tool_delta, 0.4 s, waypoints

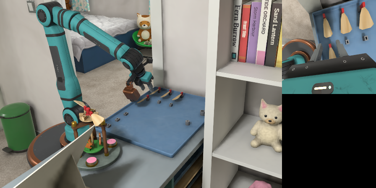R -2 643 1457, 28 87 40, 82 0 -57, 45. Camera 1494, -2 42 91, 100 6 0

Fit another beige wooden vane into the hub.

R483499526500500501475
